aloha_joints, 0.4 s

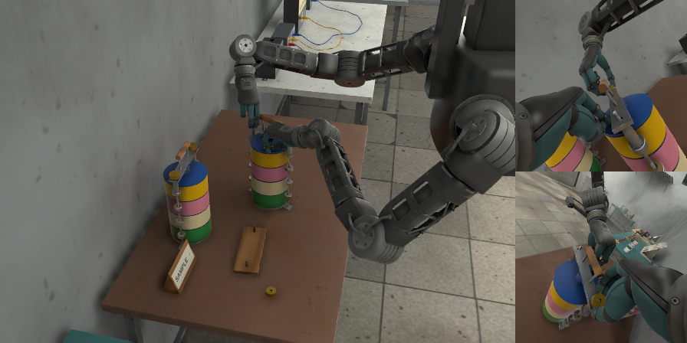R joints 49 36 -29 74 86 -103 -78, 568 -270 275, 0 1 -100, -20 98 0, 29, tips 14 24 124, 24 68 126, 7 68 126, -10 40 62. L joints 36 8 -67 101 -9 -57 50, 506 -172 237, 40 -26 -88, -75 45 -48, 0, tips 17 -50 119, 26 -55 127, 5 -44 121, -10 -43 55. Torso joints 408. Base. Camera 431 1193 1125, 7 -81 -58, -100 -8 -1
[0.621, 0.131, -1.166, 1.758, -0.150, -1.003, 0.869, 0.00, 0.017, -0.050, 0.119, 0.026, -0.055, 0.127, 0.005, -0.044, 0.121, -0.010, -0.043, 0.055, 0.857, 0.626, -0.514, 1.284, 1.501, -1.790, -1.360, 0.30, 0.014, 0.024, 0.124, 0.024, 0.068, 0.126, 0.007, 0.068, 0.126, -0.010, 0.040, 0.062, 0.408, 0.000, 0.000, 0.000]

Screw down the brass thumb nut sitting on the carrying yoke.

[0.616, 0.125, -1.180, 1.734, -0.147, -1.007, 0.865, 0.00, 0.014, -0.042, 0.122, 0.025, -0.049, 0.126, 0.005, -0.050, 0.124, -0.010, -0.042, 0.059, 0.849, 0.635, -0.513, 1.298, 1.496, -1.784, -1.351, 0.23, 0.015, 0.025, 0.124, 0.024, 0.062, 0.126, 0.006, 0.062, 0.126, -0.010, 0.040, 0.066, 0.407, 0.000, 0.000, 0.000]
